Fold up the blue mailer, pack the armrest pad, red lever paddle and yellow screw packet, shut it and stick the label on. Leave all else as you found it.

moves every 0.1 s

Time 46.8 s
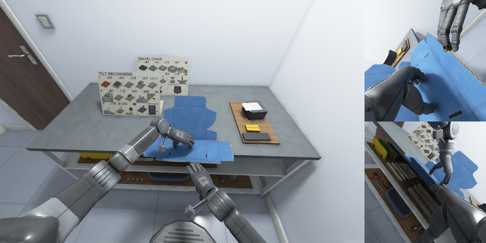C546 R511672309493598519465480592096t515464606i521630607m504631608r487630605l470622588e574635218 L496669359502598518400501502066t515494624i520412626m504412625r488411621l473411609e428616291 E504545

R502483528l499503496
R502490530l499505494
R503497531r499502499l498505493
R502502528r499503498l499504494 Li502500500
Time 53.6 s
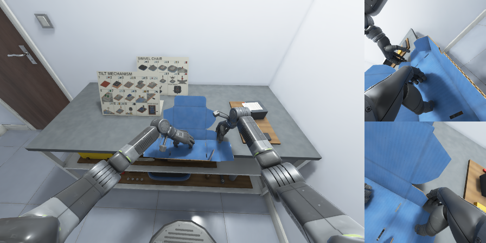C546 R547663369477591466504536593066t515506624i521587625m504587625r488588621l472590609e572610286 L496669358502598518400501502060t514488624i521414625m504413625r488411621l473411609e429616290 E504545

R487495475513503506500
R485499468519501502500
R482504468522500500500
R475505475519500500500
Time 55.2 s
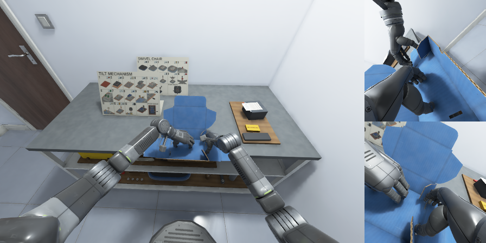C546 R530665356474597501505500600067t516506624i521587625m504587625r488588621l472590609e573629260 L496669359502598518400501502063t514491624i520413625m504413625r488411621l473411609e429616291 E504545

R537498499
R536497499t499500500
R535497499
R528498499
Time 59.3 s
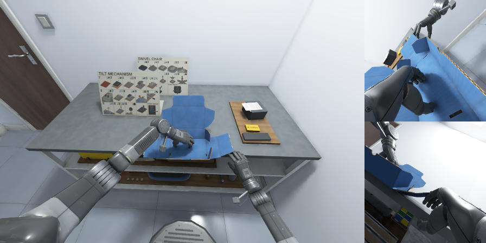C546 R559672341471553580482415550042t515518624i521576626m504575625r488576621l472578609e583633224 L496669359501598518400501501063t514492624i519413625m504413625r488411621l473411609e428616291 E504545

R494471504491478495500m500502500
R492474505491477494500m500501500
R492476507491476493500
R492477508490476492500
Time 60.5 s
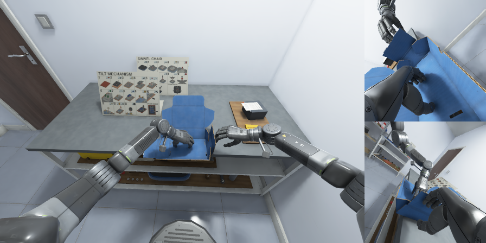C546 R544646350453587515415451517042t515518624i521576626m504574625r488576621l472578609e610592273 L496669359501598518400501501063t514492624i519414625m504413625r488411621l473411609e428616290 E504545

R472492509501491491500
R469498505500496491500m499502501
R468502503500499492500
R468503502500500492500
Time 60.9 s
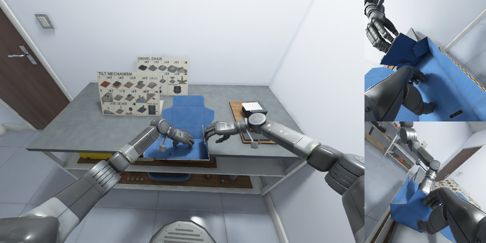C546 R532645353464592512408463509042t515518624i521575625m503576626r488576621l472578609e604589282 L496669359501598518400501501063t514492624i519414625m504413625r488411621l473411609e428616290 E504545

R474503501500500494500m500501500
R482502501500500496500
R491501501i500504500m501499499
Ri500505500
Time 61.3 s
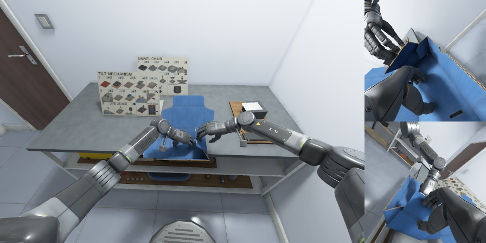C546 R525646353470595512405469509041t515518624i521572625m504576625r488576621l472578609e601587285 L496669359501598518400501501064t514492624i519414625m504413625r488411621l473411609e428616290 E504545

Ri500506501
Ri500506501
Ri501506501
hold
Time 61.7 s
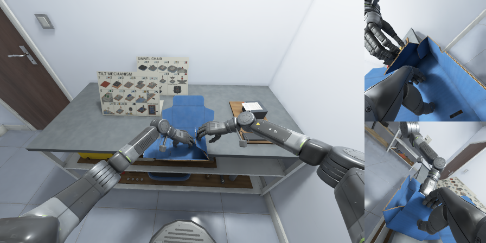C546 R525646353470595512406469509042t515518624i521574625m504575625r488576621l472578609e601587285 L496669359501598518400501501064t514492624i519414625m504413625r488411621l473411609e428616290 E504545

Ri501505500
Ri500505500
R501500499t500495500i500510500m500505500r500505500l500505500
R508499499500500501500t500490500i500517499m500511500r500510500l500510500
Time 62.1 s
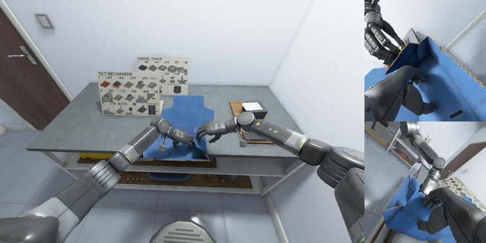C546 R525646353470595512406469509045t515517624i521578625m504576625r488577621l472579609e601587285 L496669359501598518400501501064t514492624i519414625m504413625r488411621l473411609e428616290 E504545

R518498498500500502500t500485500i500523498m500515500r500515500l500514499
R531498498500500504500t500487500i500521498m500512500r500512500l500510498
R539498498500500505500i500515498
R543497497501500505500i500507499
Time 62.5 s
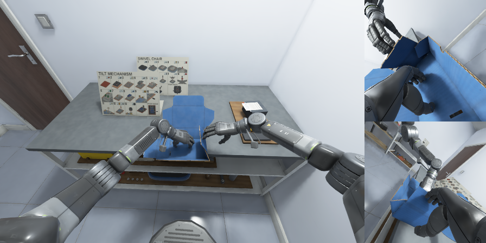C546 R537646352465593512407463509080t514502624i521602623m504591625r488592622l472593608e606588280 L496669359501598518400501501064t514492624i519414625m504413625r488411621l473411609e428616290 E504545

R541496497501500504500i500501500l500501500 L497506498
R541494497i500497501 L498503499
R537490498499500498500i500494502 L498496500499499501500
R529486498498499494500i500491502 L498486500499496501500
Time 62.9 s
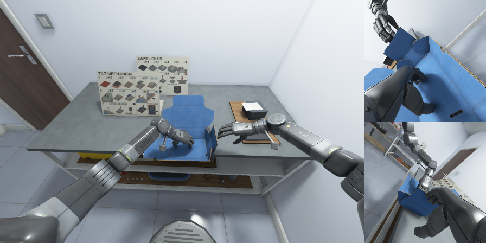C546 R554643351462592513408461509081t514501624i521601624m504592625r488593622l472594607e611587275 L495669358501599517400500501065t514493624i520413625m504413625r488411621l473411609e428616290 E504545

R514481500497499491500i500492501 L495473500499492500500t501501500i501499500
R492477502495499488500 L487463496497484500500
R472477504495499486500 L479461493495478499500
R461480506496499486500 L475464492494474498500
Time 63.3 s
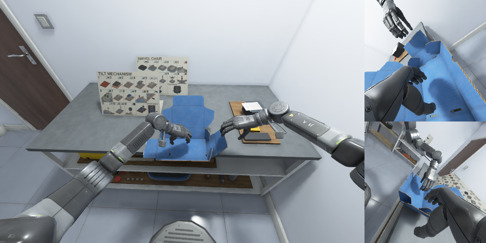C546 R554635352477597506403477510077t514501624i521593625m504592625r488593622l472594608e611578279 L490655357498599513402500480066t515494624i521412625m504413625r488411621l473411609e420615288 E504545

R459487506497500488500 L475472491494472497500
R459497504501500491500 L477483491494472497500
R459504503505501493500 L478492491494472496500
R459508503506501494500 L478496491494473495500
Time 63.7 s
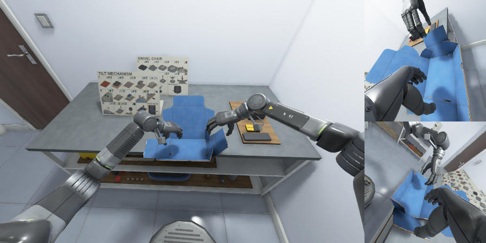C546 R538634354492599507401491510077t514501624i521593625m504592625r488593622l472594608e605574287 L481648353499600503419501442066t515494624i521412625m504413625r488411621l473411609e413618281 E504545

R459509504506501494500 L478497490494473495500e493512478
R461511504506501494500 L478499490494473495500
R464517503506501495500 L479501489495473495500
R471529501504501497500 L479506486496473494500
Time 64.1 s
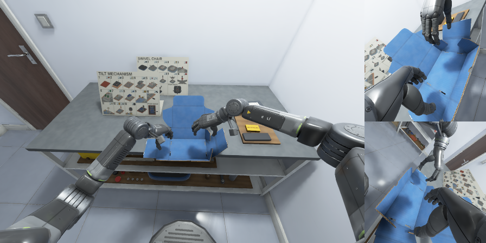C546 R522639357501599515401499511077t514501624i521593625m504592625r488593622l472594608e596574294 L472647349507600496448501415066t515494624i521412625m504413625r488411621l473411609e410623272 E504545

R477541500 L481511482496474492500
R483548500501500500500 L483515479497475491500
R486549500 L485516480497477491500
R491543500501500500500 L489513484498482493500
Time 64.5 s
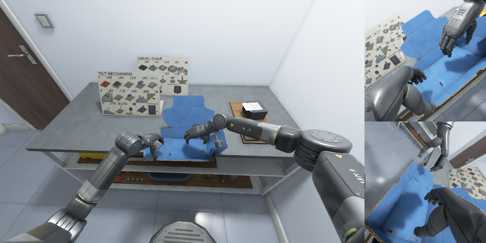C546 R513659357502599516401500511077t514501624i521593625m504592625r488593622l472594608e586584296 L465653341522598497483501402066t515494624i521412625m504413625r488411621l473411609e409629256 E504545

R495535499 L492509489499488496500
R500526499 L496504494499494498500
R502519499
R503513500
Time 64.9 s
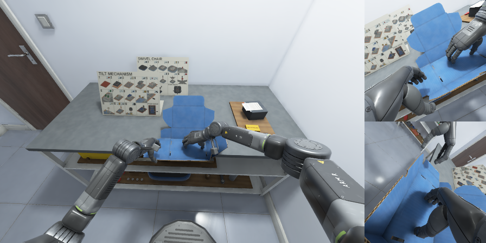C546 R512670358501598517401499511076t514501624i521592625m504592625r488593622l472594608e581592296 L463656339526596498494500400066t515494624i521412625m504413625r488411621l473411609e409631251 E504545

R504514499
R504515499t501501500
Ri500500501
Rt502502501
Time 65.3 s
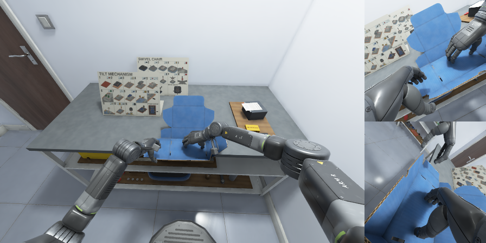C546 R512670359500598518401498511077t514500624i521592625m504592625r488593622l472594608e581592297 L463656339526597498494500400066t515494624i521412625m504413625r488411621l473411609e409631252 E504545

hold
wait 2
Rt503502500 L501500503
hold
Ri500501500
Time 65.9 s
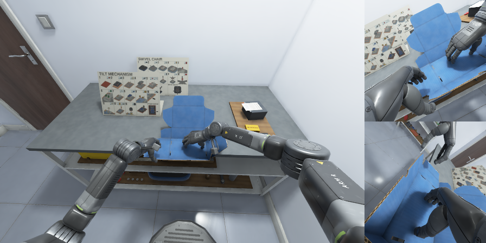C546 R512670359500598518401498511077t514500624i521592625m504592625r488593622l472594608e581592297 L463656340526597498494500400066t515494624i521412625m504413625r488411621l473411609e410631252 E504545

Rt503503501 L500501502
hold
hold
L500505504
L501511507500499500500
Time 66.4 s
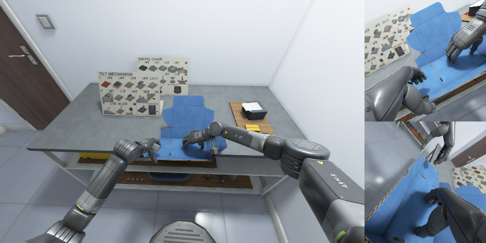C546 R512670359501598518401498511076t514501624i521592625m504592625r488593622l472594608e581592297 L463657340526597498494500400066t515494624i521412625m504413625r488411621l473411609e410631252 E504545

Rt504503500 L501518511500498500500
L502523515500497500500
L503515522
Rt504503501 L505503529
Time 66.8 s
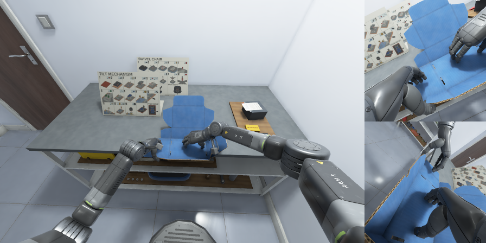C546 R512670359500598518401498511076t515501624i521593625m504592625r488593622l472594608e581592297 L464664348526597499497500400067t515495624i521412625m504413625r488411621l473411609e413632254 E504545

L511494531
Ri499500501 L517492529
L525494525t500499501
L531497518t501499501
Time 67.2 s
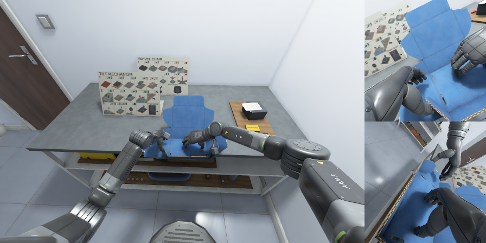C546 R512669359500598518401498511076t515501624i521592626m504592625r488593622l472594608e581592297 L472661358526596499497500400068t514495624i521412625m504413625r488411621l473411609e421631266 E504545

L534501509t501498501
L534503501e513499510
Rt504503501 L522503500t502498500e503497508
Rt502503500i499502499 L507501503t503499500e499498505
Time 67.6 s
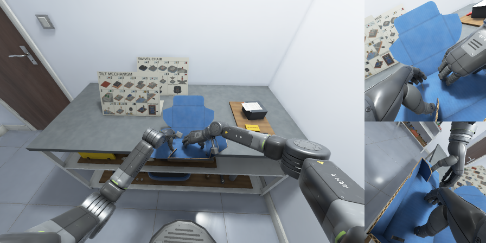C546 R512669359500598518401498511076t515501625i521592626m504592625r488593622l472594608e581592297 L483662359526597499497500400066t514493625i521412625m504413625r488411621l473411609e427630270 E504545

Rt501507500i500499500m500498500 L491500507
Rt501511500i500497500m500497500 L477500511
Rt501510500m500498500 L468503511498500501500
Rt501507500 L466507509497500503500
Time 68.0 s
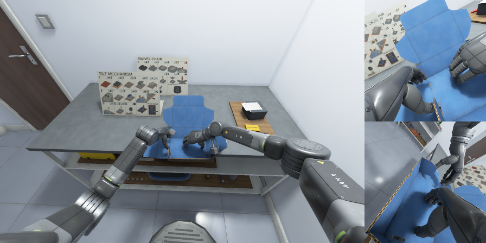C546 R512669359501598518401499511075t514502624i521594625m504590625r488593622l472594608e581592297 L473662362525597498497499400066t516493625i521412625m504413625r488411621l473411609e422628272 E504545

Rt501505500m500501500 L465506511492500506500t500501500
Rt501504501i500497500 L466503514487501510500
Rt501503501m500502500 L471500520483501511500t499501499
Rt501502501 L477501525481502511500
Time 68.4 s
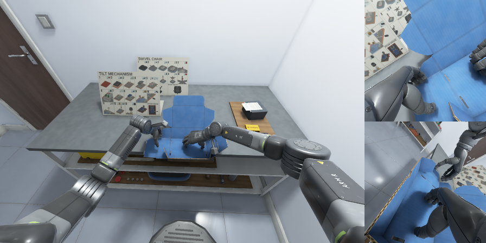C546 R512669359501598518401499512076t514501624i521592625m504591625r488593622l472594608e582592297 L460663368512597478497478402066t516494624i521412625m504413625r488411621l473411609e420622281 E504545

Ri500499501 L487501527481501506500t499500500
L496501527482500501500
L505500518487498495500
Rt501502500 L512499505495495489500
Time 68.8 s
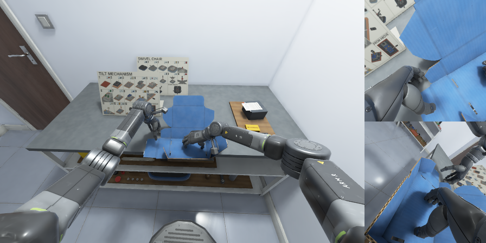C546 R511669358500598517401498511076t514501624i522592625m504592625r488593622l472594608e581592296 L459663375514589458497458410066t515494624i521412625m504413625r488411621l473411609e429608298 E504545

L513499491504494488500
L510496480511496492500
L509497472517499496500
L511502469522500498500
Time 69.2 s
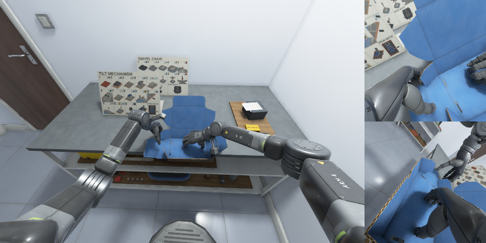C546 R512669358500598517401498511077t514500624i521592625m504592625r488593622l472594608e582592296 L464661367525594476497476403067t515494625i521411625m504413625r488411621l473411609e423619286 E504545

L512506471523500499500i500502501
L511507478518500499500
L508506486512500500500
L504504495505500500500i500503500
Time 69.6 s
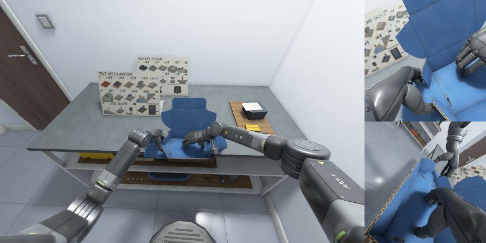C546 R512669359500598518401498511076t514500624i521592625m504592625r488593622l472594608e581592296 L468664359526597499498500400067t515494625i521411626m504413625r488411621l473411609e418629268 E504545

hold
L500501502i500503500
hold
L502501502t500505500i501497500m500495500r500496500l500495498
L506501501t500511500i501490500m500489500r500490500l500490496
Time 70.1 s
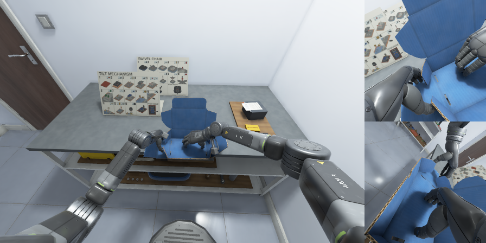C546 R512669359500598518401498511076t514500624i521592625m504592625r488593622l472594608e581592296 L468664359526597499498500400071t515496625i521411626m504410625r488409622l473410609e418629267 E504545

L511501501t500515499i501483499m500484500r500487500
L517502502501500500500t500514498i501481496m500485499r500485500l500490495
L522503502i501486495l500493497
L523503501i501491496m500496500l499494497
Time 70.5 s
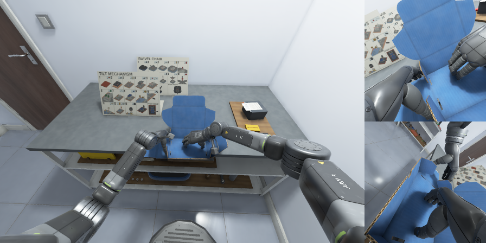C546 R512669359500598518401498511076t514500624i521592625m504592625r488593622l472594608e582592296 L475664359526597500498501400096t514512623i520390622m504394625r488393622l473399604e422630268 E504545

L524502501t501502499i501496498l499495497
L524502501i502501501l499497498e511499506
L523502501e505497508
L519503501t504496502i501503502m500501500e503496508
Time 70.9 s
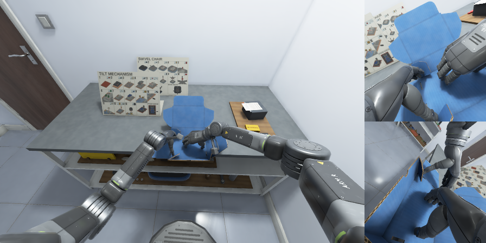C546 R512669359500598518401498511076t514500624i521592625m504592625r488593622l472594608e581592296 L484665359526597500498501400096t513512622i521389622m504393625r488392622l473398603e427630270 E504545

L513503501t502491503i500505502m500503500e502498506
L506501502t501489503i500506501e501499503
L502501502t501494501i500507502
Lt501501500i500503501m500499500
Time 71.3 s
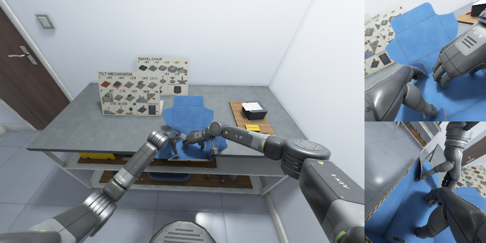C546 R512669359500598518401498511076t514501624i521592625m504592625r488593622l472594608e581592296 L487665359526597500498501400091t515502625i521397624m504396625r488392622l473398603e427630272 E504545

Lt500505499i500500501
Lt500506499
Lt500506499i500498500m500499500
hold
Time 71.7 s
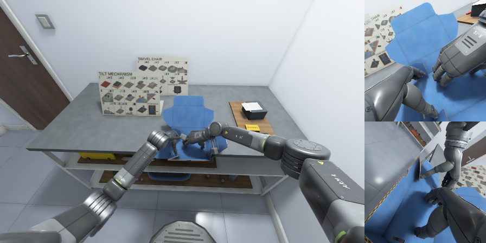C546 R512669359500598518401498511076t514501624i521592625m504592625r488593622l472594608e581592296 L487665359526597500498501400096t515508624i521396625m504394625r488392622l473398603e427630272 E504545

Lt500504499i500498499m500499500
hold
Lt501503499
hold
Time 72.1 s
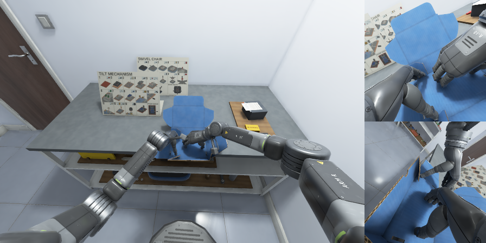C546 R512669359500598518401498511076t514501624i521592625m504592625r488593622l472594608e581592296 L487665359526597500498501400096t515510624i521399626m504394625r488392622l473398603e427630272 E504545

L499502501
hold
L500501501
hold
hold
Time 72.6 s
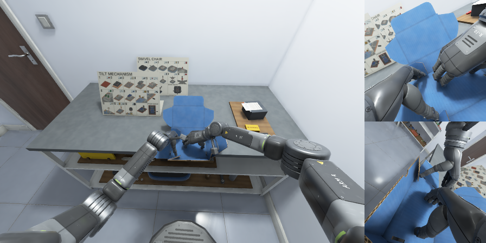C546 R512669359500598518401498511076t514501624i521592625m504592625r488593622l472594608e581592296 L487665359526597500498501400096t515511623i521399626m504394625r488392622l472398603e427630271 E504545

L493501502t500502500
L485500502t500507498i501490496m500495497r500496497l499493496
L474500503t500515493i500481491m500489493r500491494l499488492
L466499503t502521486i500476485m500480486r500482487l498482485
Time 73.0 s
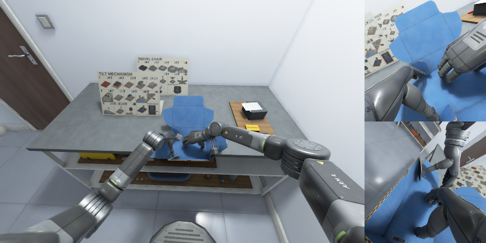C546 R512669359500598518401498511076t514501624i521592625m504592625r488593622l472594608e581592296 L481665359526597500498501400096t515517621i521393624m504389622r488388619l472392600e423629270 E504545

L461498503t502520485i500479485m500485489r500481486l497483483
L461497502500501499500i500486487m500489491
L465496502500503497500t497505495i500493493m500493495
L473494502500507493500t497501498r500498498
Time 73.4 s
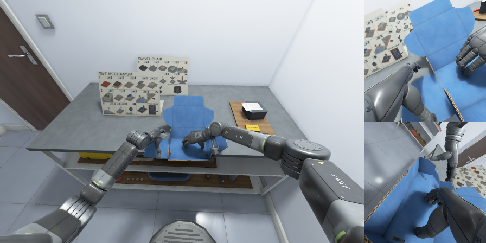C546 R512669359500598518401498511076t514501624i521592625m504592625r488593622l472594608e581592296 L465664359528596500496501400096t517536607i521371608m504372610r487370605l470378587e412627268 E504545

L487491501501512486500t498500499
L500490500502517480500
L506489500502520476500
L509489501503520474500
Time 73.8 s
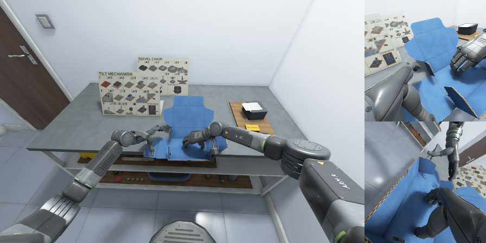C546 R512669359500598518401498511076t514500624i521592625m504592625r488593622l472594608e582592296 L464659358551586493474508404096t515536606i521370607m504369608r487369605l470377586e402622268 E504545

L511491503503515473500
L514493503503511471500
L516496504503506469500
L517498505503503469500
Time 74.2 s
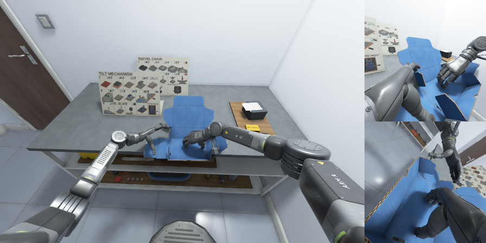C546 R512669359500598518401498511076t514500624i521592625m504592625r488593622l472594608e582592296 L470655359580559486465526410096t515536606i521370607m504369608r487369605l470377586e410625270 E504545

L515500504502501475500
L511499504501500483500
L505500503500500491500
L502501502500500497500
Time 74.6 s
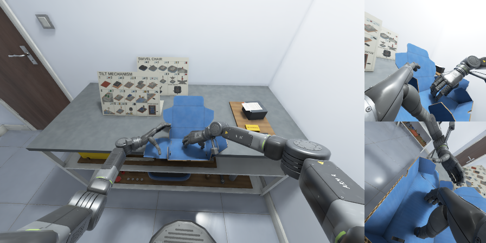C546 R512669359500598518401498511076t514500624i521592625m504592625r488593622l472594608e581592296 L475654360593535486473537411096t515536606i521370607m504369608r487369605l470377586e421627273 E504545

hold
hold
L504503503
L509506504498500501500
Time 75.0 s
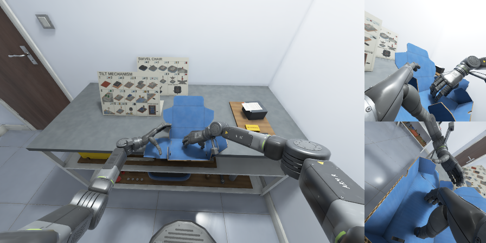C546 R512669359500598518401498511076t514500624i521592625m504592625r488593622l472594608e582592296 L476654360593535486473537411096t515536606i521370607m504369608r487369605l470377586e421627273 E504545

L512509502497500501500
L511511498496499501500
L508511490498498500500
L505508482501497500500
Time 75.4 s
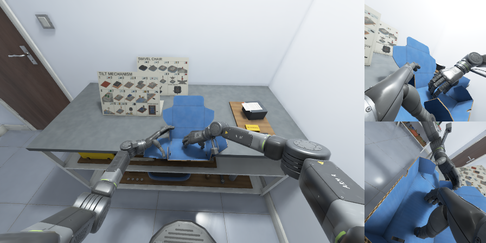C546 R512669359500598517401498511076t514500624i521592625m504592625r488593622l472594608e581592296 L480658357593535487474534410096t515536606i521370607m504369608r489368603l470377586e423629271 E504545

L504508477502496500500
L505509477500494500500
L507508482498491500500r497503503
L509507489497489500500r496504503
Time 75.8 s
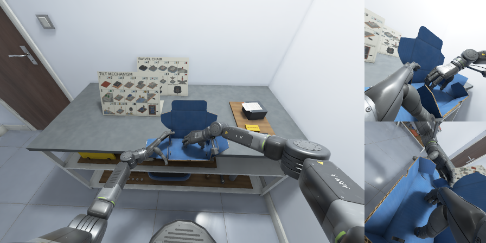C546 R512669359500598518401498511076t514500624i521592625m504592625r488593622l472594608e581592297 L482660349593536497484536408096t515536606i521370607m504369608r491366602l470377586e424634258 E504545

L509506495498488500500
L507505500498490500500r495505504e504504483
L504504502498494499500e499501492
Lr494505504e499500497
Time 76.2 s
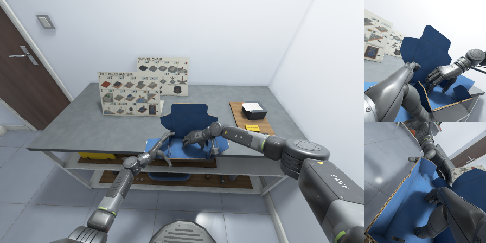C546 R512670359500598518401498511076t514500624i521592625m504592625r488593622l472594608e581592297 L485660349593535508495536407096t514537606i521370607m504369608r491368604l470377586e425636250 E504545

Lr493504503
L501503502497500500500r493504503
Lt501499501r492504503
hold
Li500503503m500504503r494505504l502504504
